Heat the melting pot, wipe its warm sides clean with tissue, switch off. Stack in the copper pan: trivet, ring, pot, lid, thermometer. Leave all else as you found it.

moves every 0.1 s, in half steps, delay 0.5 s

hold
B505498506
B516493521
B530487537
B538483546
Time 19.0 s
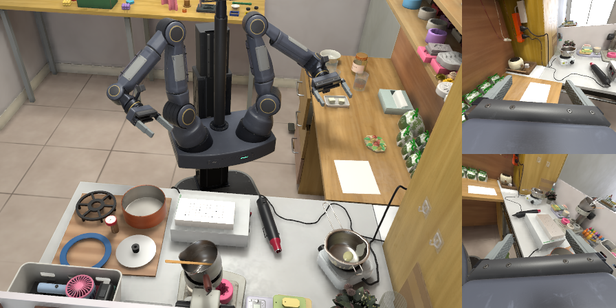C540 R446730549576531443455461419110e448668627 L614725602531523408406519472110e530671655

B534485543
B523490530
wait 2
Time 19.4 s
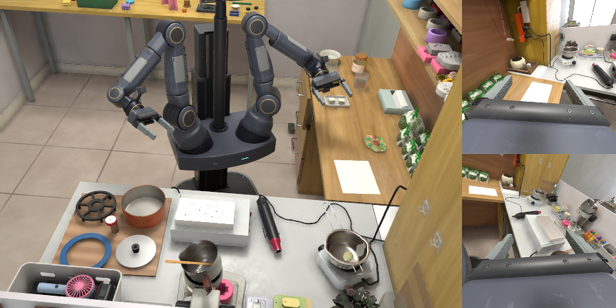C540 R449729543578530446458461418110e448668623 L615725604535522409407518468110e529671653

hold
hold
hold
hold
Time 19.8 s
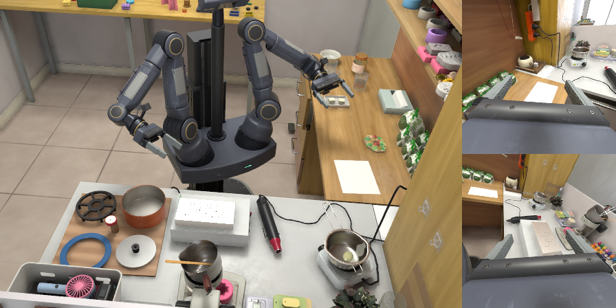C540 R459730522584531455468462413110e449668602 L617725601545523414411519459110e526671642

hold
R510502493503500500460
R522506486506502501460
R538510474508504501460
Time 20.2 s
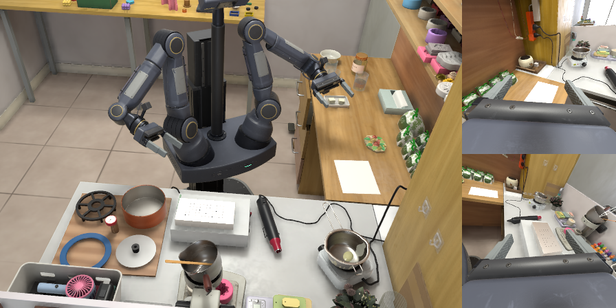C540 R458730524584531455467461414110e449668602 L617725602545523414411519459110e526671642

R552512463511506502500
R568516454514508499460
R579518448517508500469
R585520446517510500500
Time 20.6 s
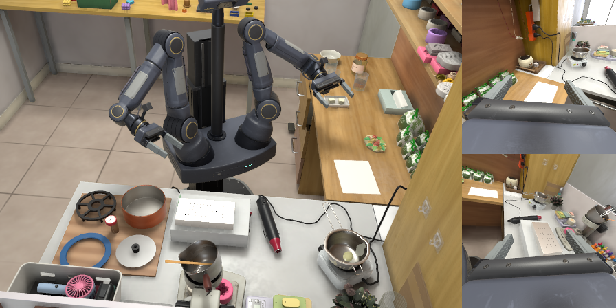C540 R460730523584531455467463413110e449668602 L617725602545523414411519459110e526671642

R586518448514512499500
R589516453514512499500
R591514454514514499500
R593512455514516499500
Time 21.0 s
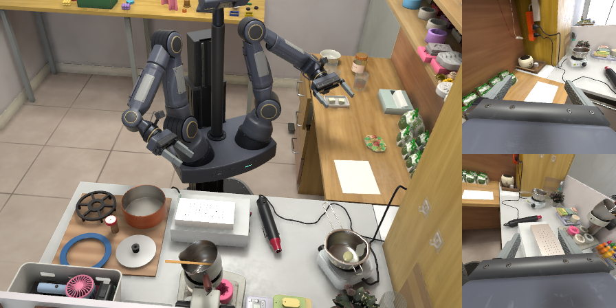C540 R472733514582536455464471411071e447669602 L617725602545523414411519459110e526671642

R594512459513518500500
R595510463513518500500
R596506468513520500500
R600506470513522500500
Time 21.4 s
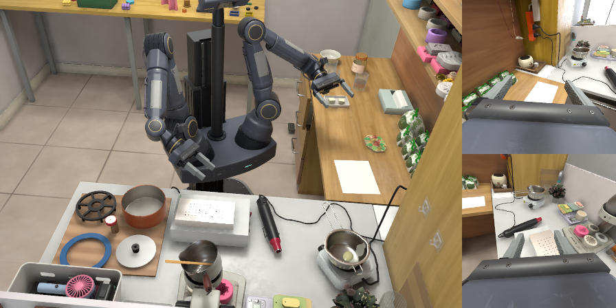C540 R492737503578541453457482412062e440669596 L617725602545523414411519459110e526671642

R598506474511524502500e486538368
R598502476511524502500e505546361
R598498476510526503500
R601502481510526503500
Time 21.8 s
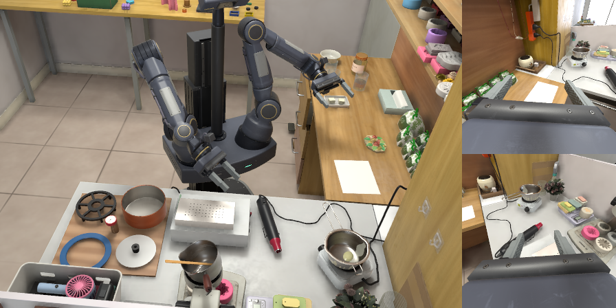C540 R512740494572547448446491417062e433670581 L617725602545523414411519459110e526671642

R600504482508528501500
R601506484506530501500
R599506488504530502500
R598506491503530500500
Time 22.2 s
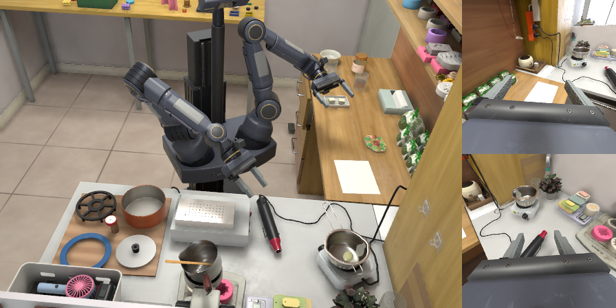C540 R534742488561553441432497427062e430678554 L617725602545523414411519459110e526670642

R597508492502532499500
R595508493499532498500
R595510496497532500500
R580508497497528500500
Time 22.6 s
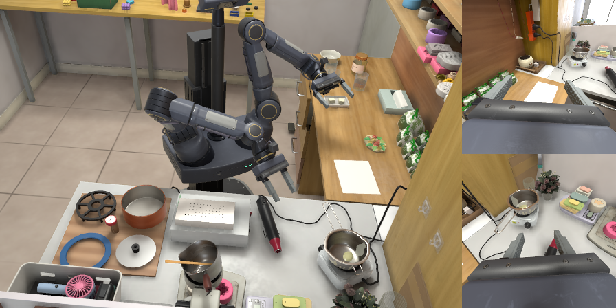C540 R556743484547558433418500443062e450687531 L617725602545523414411519459110e526670642

R566506498497524500500
R549504498497518500500
R532504499497512500500
R512500499
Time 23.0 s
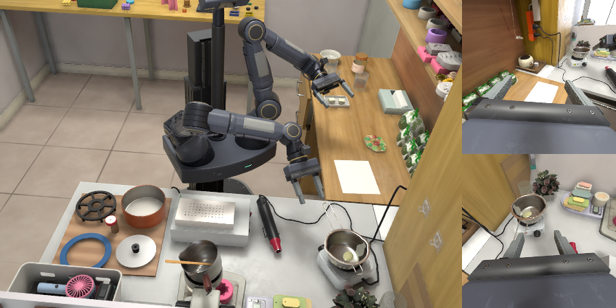C540 R577745482529559424407500464062e479696526 L617725602545523414411518459110e526670642

hold
hold
R498498501500500500500
hold
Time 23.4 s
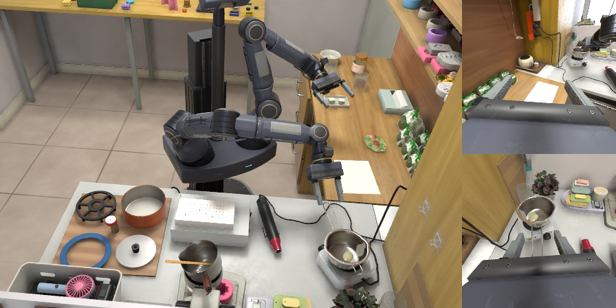C540 R591747482516558420402500480062e502705531 L618725602545523414411518459110e526670642

hold
hold
hold
hold
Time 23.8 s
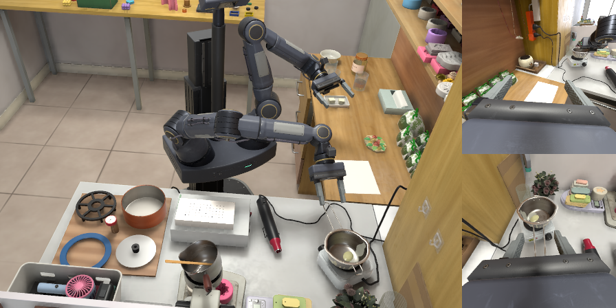C540 R592747482515557419402500481062e505706533 L618725602545523414411518459110e526670642

R496496501
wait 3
R501506494
R502516486
R504528475
R505536466
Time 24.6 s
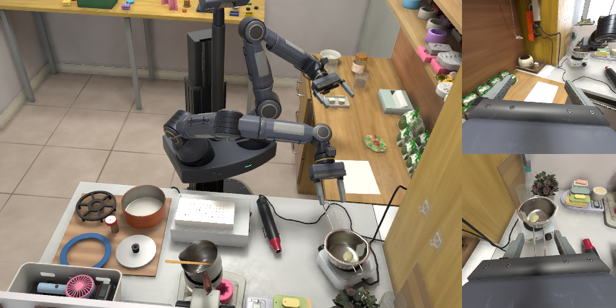C540 R591747482515557420402500481062e505706533 L618725602545523414411518459110e526670642

R505540464
R507536467
R506528471
R504522475
R501518482
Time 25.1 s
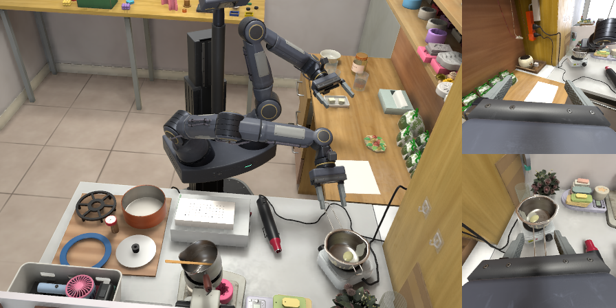C540 R592750479515557420402500481062e506709532 L618725602545523414411518459110e526670642

R500510490
R499504496
hold
hold
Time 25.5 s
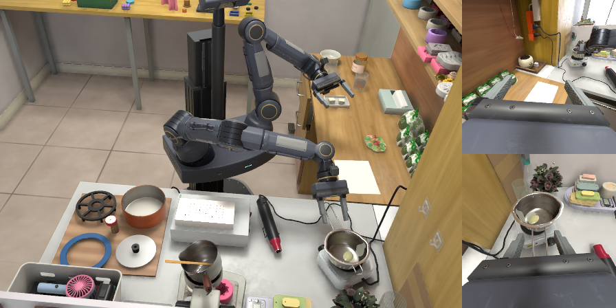C540 R594759471515557420402500481062e508715530 L618725602545523414411518459110e526670642

hold
R498498501499500498460
R498498501499500498460
R497498500500500500460
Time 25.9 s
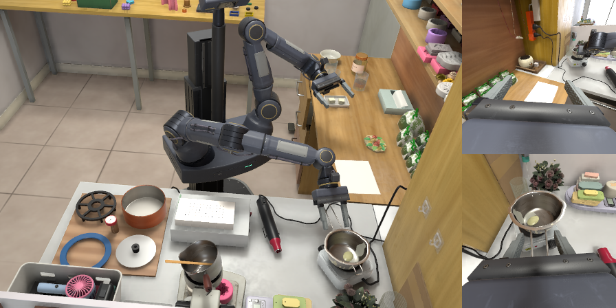C540 R595762468515557420402500481062e509718529 L618725602545523414411518459110e526670642

hold
hold
R498498501502500499470
hold
R497498502
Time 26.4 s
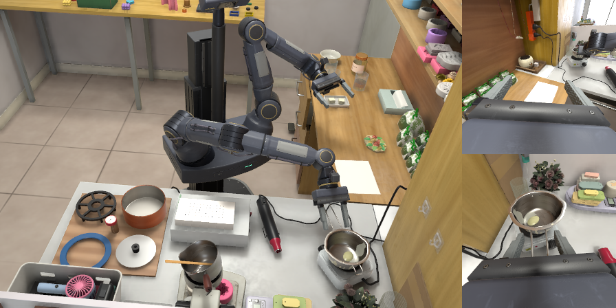C540 R595762468515557419402500481062e509718529 L618725602545523414411518459110e526670642

hold
hold
hold
hold
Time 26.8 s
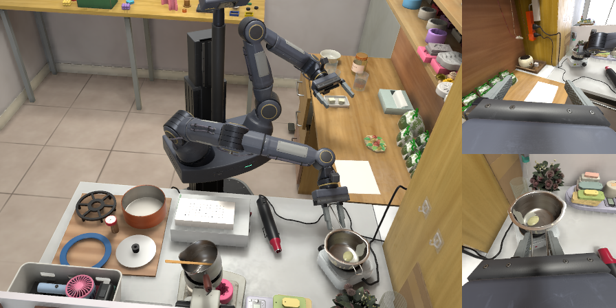C540 R595762468515557420402500481033e509718529 L618725602545523414411518459110e526670642

hold
R498492501 L497500492503502498460
R498482501 L497502482506506498460
R497464500 L497504467512512496460
R494446502 L495506454517518492460
R490424503 L494508439520522490460
R484406505 L495510434523524490461
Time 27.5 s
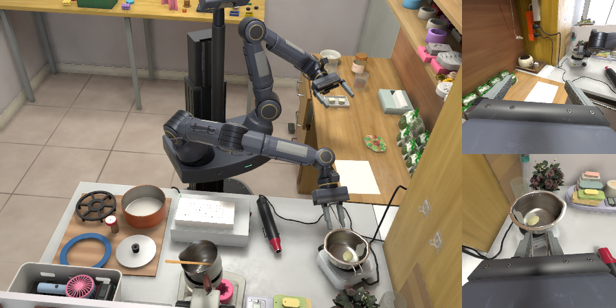C540 R595762468516558420402500481033e509717529 L618725602545523414411519459110e526670642

R480398507498498501500 L494510432523524488500
R478396511498494501500 L491510432522524486500
R478392514497492500500 L490510430524526485500
R480392517499492498500 L491510432522526483500
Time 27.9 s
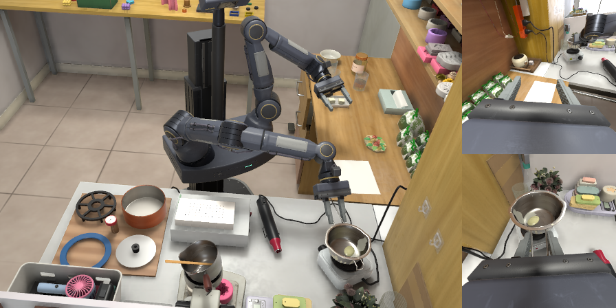C540 R594753469515558420402500481033e508715530 L617727593536530412408526471067e527670643

R480392517499492498500 L489510433520524483500e542496496
R480396517499490498500 L488510434520524483500
R477406512499492498500 L487510432520526483500
R477422510500494500500 L485512431517528482500
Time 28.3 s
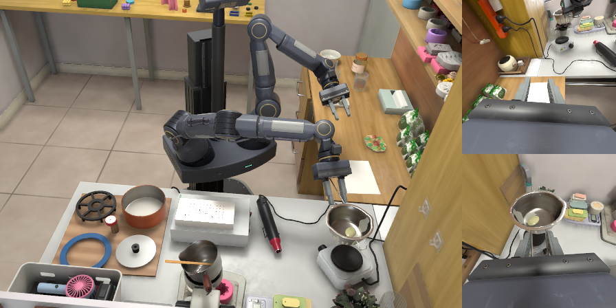C540 R590731470518558420402500478033e504706532 L616729577523543413408538494035e534669645

R481442504498496501500 L485514431514528482500
R485464504 L482516433513528480500
R491482502499498498500 L481516434511528482500
L481518432510530480500
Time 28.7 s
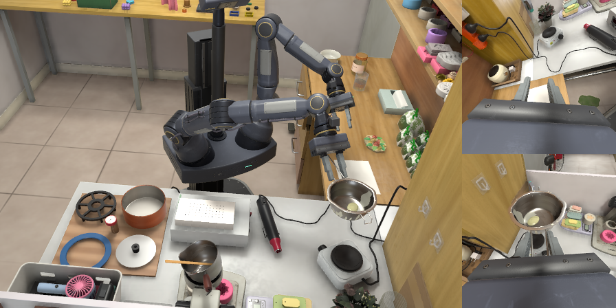C540 R586709474523558422404501472033e500698536 L615732562513555417414548518035e543668645

L482520433507532480500
L482522436504532482500
L480524437502532483500
L481526439500532483500
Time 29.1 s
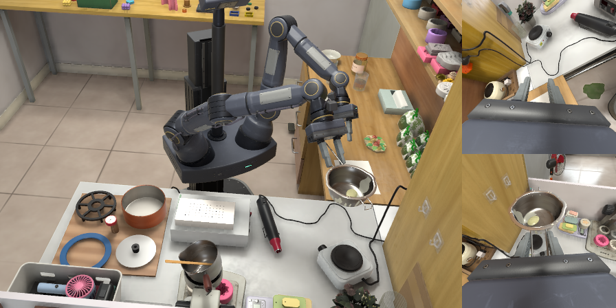C540 R583698475525558422405500469033e499695539 L611736547504563422428556541035e556668644

L484528439497532482500
L484530439494532482500
L484530442494530482500
L485532444491530482500e565548456
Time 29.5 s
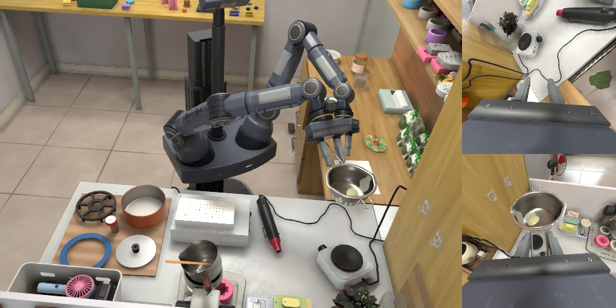C540 R583698475526558422405500469033e498695539 L608741532495567426449562559035e576672642

L485534444488532481500
L486534445488530481500
L483534445488530481500
L483536445487528482500
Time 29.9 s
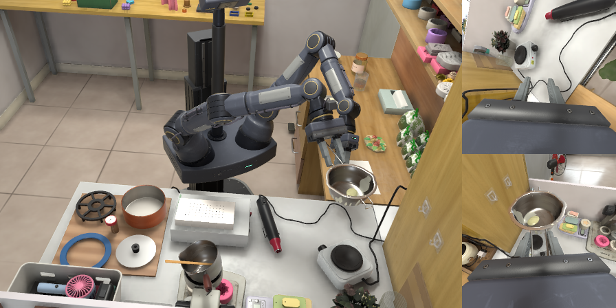C540 R583698475526558422405500469033e498694539 L604748516484566426476570568035e597682631

L483538445484528482500
L481538444483528480500
L482538446483526480500
L479538446481524482500
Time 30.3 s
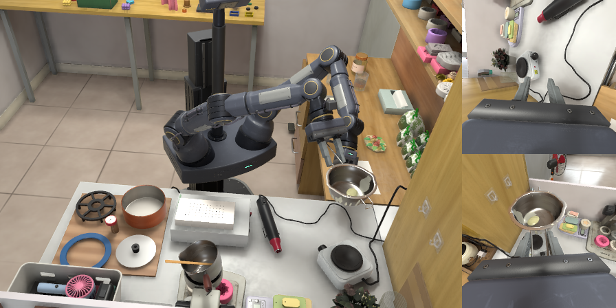C540 R583698475526558422405500469033e498695539 L602755505477563426499576565035e607691624

L478542444480524480500
L476542445480524480500
L477538450482522483500
L481534454485518486500
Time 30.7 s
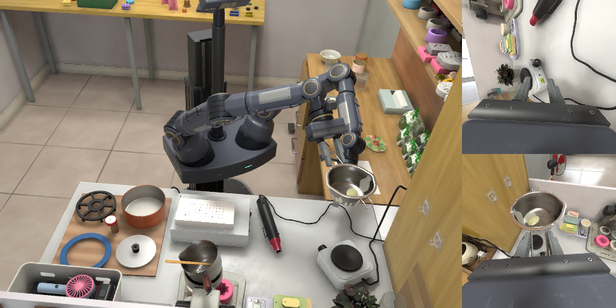C540 R583698475526558422405500469033e498695539 L598764493469558425523581553035e616704613

L486524468488512491500
L487516480492506493500
L493506490496502495500
hold
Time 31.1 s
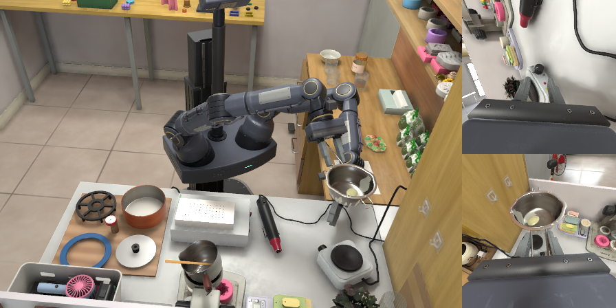C540 R583698475526558422405500469033e498695539 L594774480463552423544583535035e621719602

hold
hold
hold
L497496502
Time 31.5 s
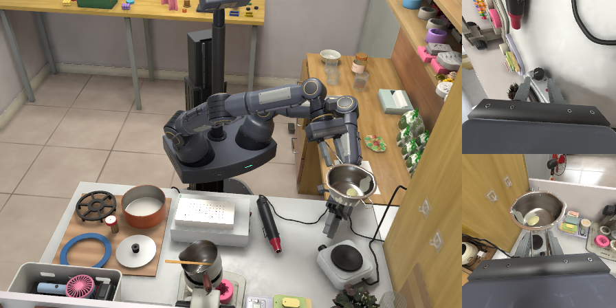C540 R583698475526558422405500469033e498695539 L591779474460549422552582525035e622730595

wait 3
Le506518501
Le511534504
Le512542506
Le511546504
Le510550503
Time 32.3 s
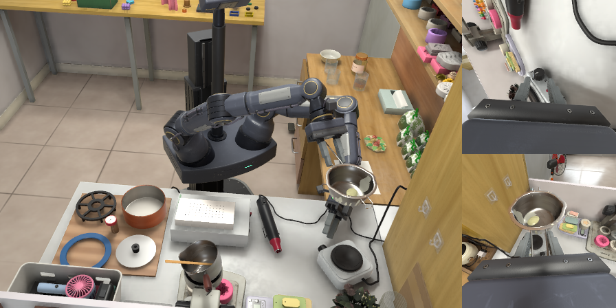C540 R583698475526558422405500469033e498695539 L591778474460549422552582525035e622730595

Le508552504
Le506556501
Le503558498
Le499556496
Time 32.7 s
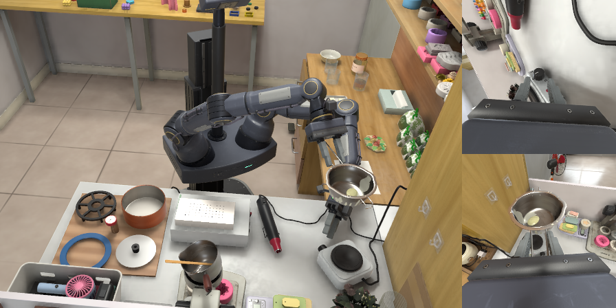C540 R583698475526558422405500469033e498694539 L591778474460549422552582525035e624735596

Le498550497
hold
hold
hold
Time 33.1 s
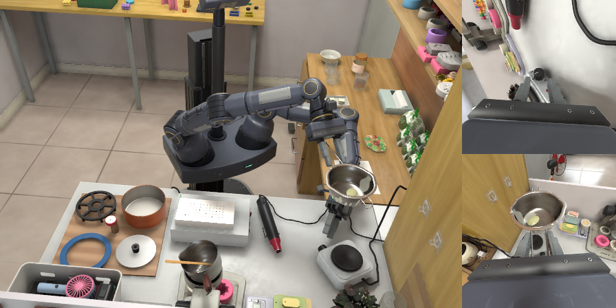C540 R583698475526558422405500469033e498694539 L591778474460549423552582525035e626749597

L494502495
L488510487
L483516478
L481518472
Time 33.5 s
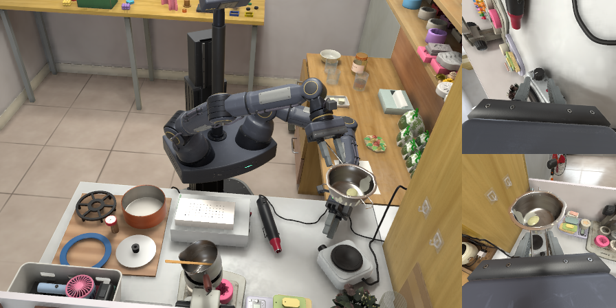C540 R583698475526558422405500469033e498694539 L591778474460549422552582525035e626755597

L482518473
L485514476
R497498502 L490508483
L492506489
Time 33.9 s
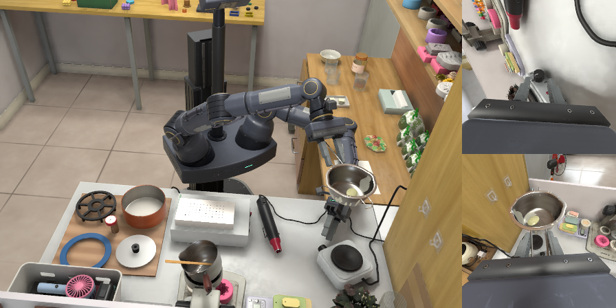C540 R583698475526558422405500469033e498694539 L590780472460549422552582525035e625756595

L495502496
hold
hold
L497498500500500500487
